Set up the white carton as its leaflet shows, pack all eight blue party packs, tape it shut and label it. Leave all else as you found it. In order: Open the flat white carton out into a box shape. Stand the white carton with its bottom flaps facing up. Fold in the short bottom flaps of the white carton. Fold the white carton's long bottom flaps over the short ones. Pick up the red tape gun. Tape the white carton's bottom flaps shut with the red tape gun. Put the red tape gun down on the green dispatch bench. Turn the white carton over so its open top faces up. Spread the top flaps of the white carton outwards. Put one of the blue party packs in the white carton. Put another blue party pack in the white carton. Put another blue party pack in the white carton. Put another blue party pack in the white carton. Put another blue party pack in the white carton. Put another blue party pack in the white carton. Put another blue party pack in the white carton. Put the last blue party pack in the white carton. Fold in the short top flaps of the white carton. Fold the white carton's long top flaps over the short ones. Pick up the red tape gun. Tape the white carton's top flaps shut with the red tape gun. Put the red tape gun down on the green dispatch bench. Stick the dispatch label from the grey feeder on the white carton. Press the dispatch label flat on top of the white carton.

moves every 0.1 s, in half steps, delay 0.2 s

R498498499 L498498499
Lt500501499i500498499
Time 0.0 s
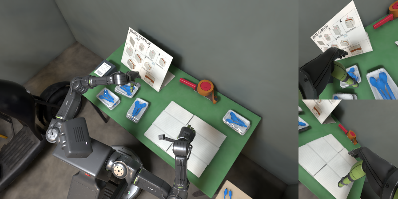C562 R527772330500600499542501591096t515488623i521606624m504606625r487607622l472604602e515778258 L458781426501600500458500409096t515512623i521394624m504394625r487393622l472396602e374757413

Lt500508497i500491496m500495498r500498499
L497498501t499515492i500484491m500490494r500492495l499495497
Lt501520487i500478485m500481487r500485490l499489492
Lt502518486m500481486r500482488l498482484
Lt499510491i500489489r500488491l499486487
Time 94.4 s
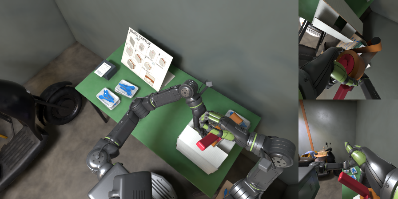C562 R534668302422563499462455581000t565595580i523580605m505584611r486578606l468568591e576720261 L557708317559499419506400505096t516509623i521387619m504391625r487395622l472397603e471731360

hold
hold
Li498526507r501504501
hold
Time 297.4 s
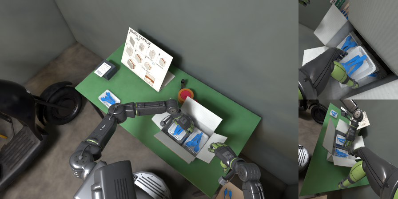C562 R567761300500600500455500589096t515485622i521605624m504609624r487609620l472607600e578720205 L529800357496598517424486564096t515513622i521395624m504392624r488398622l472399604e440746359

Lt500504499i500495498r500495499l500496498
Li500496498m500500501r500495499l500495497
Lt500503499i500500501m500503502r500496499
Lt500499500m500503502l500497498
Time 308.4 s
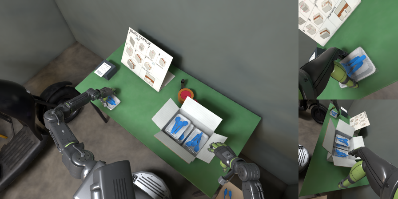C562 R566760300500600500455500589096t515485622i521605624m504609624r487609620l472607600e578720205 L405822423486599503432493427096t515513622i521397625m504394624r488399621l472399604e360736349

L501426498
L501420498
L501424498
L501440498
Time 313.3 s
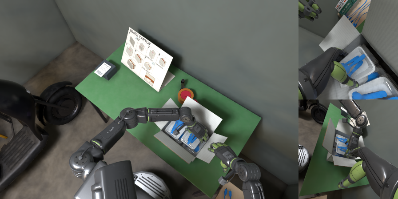C562 R567761300500600500455500589096t515485622i521606624m504609624r487609620l472607600e578720205 L547796341500599513424491564096t516512623i521398625m504394624r488399622l472401605e456744351

L498512499t500499500i500501500r500501500
Lt501501500i500499500m500499499r500499500
Lt501502500i500497500m500496498r500496500l500497499
Lt500504499i500495499m500494497r500496500l500496498
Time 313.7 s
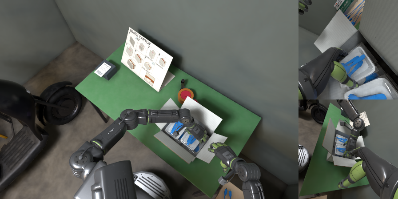C562 R567761300500600500455500589096t515485622i521605624m504609624r487609620l472607600e578720205 L547801341500599514424491564096t515513622i521398625m504394624r488399622l472401605e456746350

Lt500504498i500494497r500493498l500492495
L497498498t499502499m500497499l500494497
Lt499499500i500497499m500497500
Lt500497501i500498499l499497498
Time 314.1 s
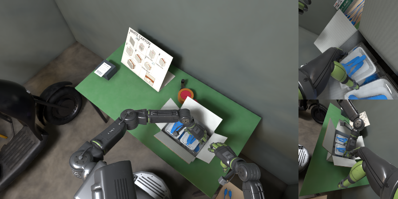C562 R567761300500600500455500589096t515485622i521605624m504609624r487609620l472607600e578720205 L547802342500599514424491564096t516517621i521394624m504389622r488395622l472397603e456746350

Lt500497501m500497500l500499499
hold
hold
hold
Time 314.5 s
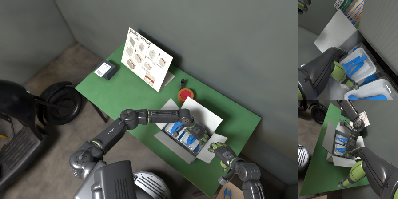C562 R567761300500600500455500589096t515485622i521605624m504609624r487609620l472607600e578720205 L547802341500599514424491564096t515515621i521392623m504387622r488391620l472393601e456746350

hold
L496498500
Lm501499499
L496498500t499499500
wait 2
R504502505509496505500t500496497i500508495m500505497r500505497l500504497 L495478501t500499501
R514508513516492512500t500493496i500511494m500507496r500507496l500506496 L495458501
R526514520524490519500i500510495 L496444502m499503501
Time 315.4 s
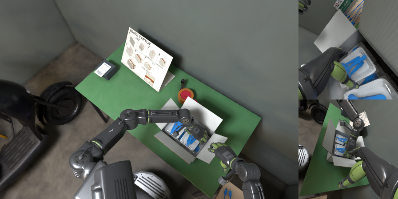C562 R567761300500600500455500589096t515485622i521605624m504609624r487609620l472607600e578720205 L547802341500599514424491564096t515515621i521391623m505387622r488391620l472393600e455746350

R534518525533486524500t500497498i500504497 L496436502m499505503
R541522529538484527500 L495426501t500500499
R544526532541484529500i500499500 L497420498
R543528534543482530500 L498432499e506460506
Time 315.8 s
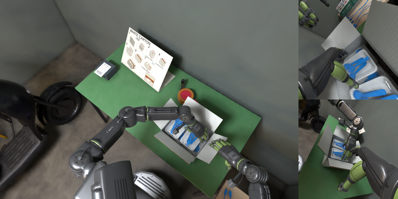C562 R571764305485598517449478583096t515479618i521616619m504616620r487616616l472613596e578723205 L546791342500599514424491564096t515514622i521391623m504388622r488391620l472393600e455741353

R542528536541482529500 L496448500t500506497i500494497m500494497r500494497l500494496
R538524534539484528500e501576577 L487456506497500498500t500511494i500489493m500489493r500491495l500490492
R531520530535486523500e495582583 L474458513492498493500t501511494r500491495
R522518522527490518500e490566573 L447464531489496487500t499507496r500494496
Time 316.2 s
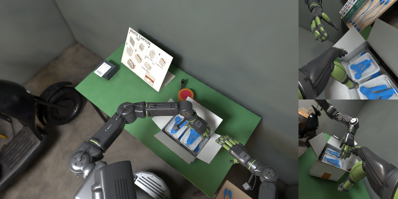C562 R580769313461582541448443564096t515479618i521615619m504616620r487616616l472613596e579732215 L546777342500599514424491564096t515515621i521390622m504390624r488390620l472392600e455734355

R512510516518492513500e488546560 L420472546484496484500t500502498
R503502506e492524537 L402482556482496483500
R499498502 L396492560484496484500
L395496561484496484500
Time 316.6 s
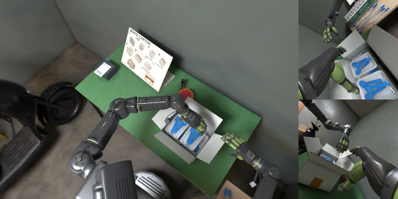C562 R585773319445565553454424545096t515479618i521615619m504616620r487616616l472613596e578746229 L537770348508599506422503563096t515525615i521381616m504380617r488381614l473386595e441735362

L397500561485496486500
L397500561485496486500
L396500562486496485500e404518495
L394500563486498485500e408512490
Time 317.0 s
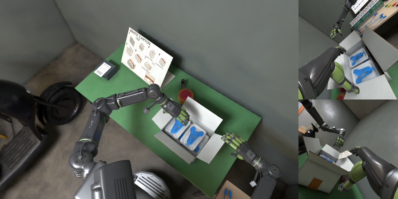C562 R585773319445564553454423545096t515479618i521615619m504616620r487616616l472613596e577747231 L515769361521598495422519559096t515525615i521380616m504380617r488380614l473386595e416742366

L395502561485498486500e420510486
L395508561485496486500
L397516561484496484500
L408542555482496483500
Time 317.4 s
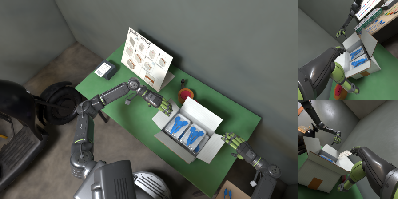C562 R585773319445565553454424545096t515479618i521615619m504616620r487616616l472613596e577747231 L493769374532594486423534554096t515525615i521380616m504380617r488380614l473386595e396746364

L423566545481494482500
L445584530482494483500
L468588516486496485500e511538485
L485572505490498489500
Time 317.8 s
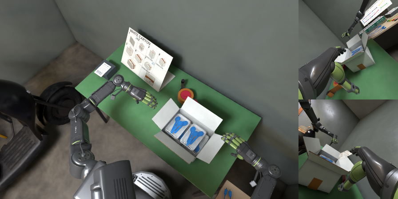C562 R585773319445565553454424545096t515479618i521615619m504616620r487616616l472613596e577747231 L474777385545586475427551546096t515525615i521380616m504380617r488380614l473386595e385751359

L495550501494498494500
L499524497498500496500
hold
L499498497
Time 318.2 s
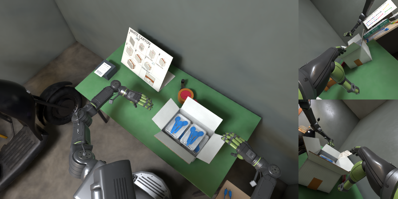C562 R585773319445565553454424545096t515479618i521615619m504616620r487616616l472613596e577747231 L470793388553579469431561539096t515525615i521380616m504380617r488380614l473386595e387758356

hold
R497502498 L501502498
R496520500 L506520497
R491540504502502501500e488530512 L513540494500502500500
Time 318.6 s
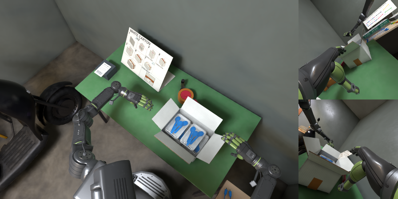C562 R585773319445565553454424545096t515479618i521615619m504616620r487616616l472613596e577747231 L470794388554579469432562539096t515525615i521380616m504380617r488380614l473386595e388759355

R477540516e482542510 L527542481
R463532527e481542512 L539532469
R460518530e484532512 L539520465
R462510526e487526511 L533512468
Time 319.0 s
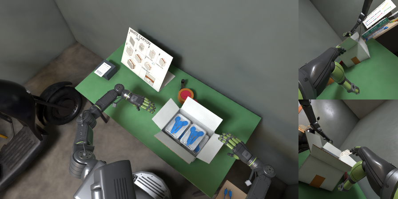C562 R582780321445564554455423545096t515479618i521615619m504616620r487616616l472613596e575752232 L475801385553578468432562540096t515525615i521380616m504380617r488380614l473386595e392762355

R478502515e492516507 L519504479
Ll499498498
R498498499
hold
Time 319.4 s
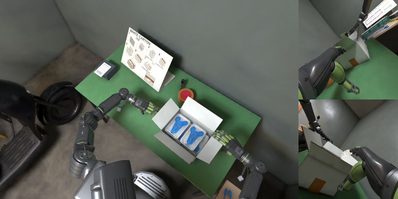C562 R576783326445564554455423545096t515479618i521615619m504616620r487616616l472613596e572758234 L481804380553579468432562540096t515525615i521380616m504380617r488380614l473386595e393765353

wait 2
R484476512e497504501 L508480491
R470454524499500497500e494510503 L517464482
R459442534495500493500e498502503 L522454478503500502500
R455442537490500489500 L522452478504500505500
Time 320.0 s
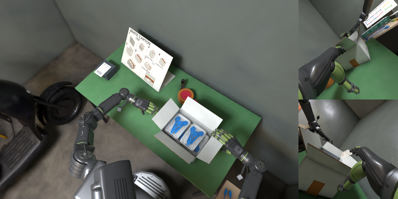C562 R574780328445564554454423545096t515479618i521615619m504616620r487616616l472613596e572758234 L482801379553579468432562540096t515525615i521380616m504380617r488380614l472386595e393765354

R457454535487500486500 L522458478501500505500
R461468531486502485500 L521464480502500504500
R462480529484502484500 L521472480504500505500
R461486531484500484500 L522476478504500505500
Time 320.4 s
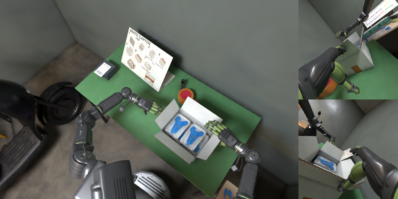C562 R566770336451573548448432551096t515479618i521615619m504616620r487616616l472613596e573756235 L487793375550581470430559541096t515525615i521381616m504381618r488380614l472386595e391762355

R461492531486500485500t501500500 L526480476503500506500e508486510
R462496529487500486500 L526482476503500506500
R463500527489500487500 L525486473503500506500i500497498
R463506527488500488500t502500500 L525492473505500507500i500496498
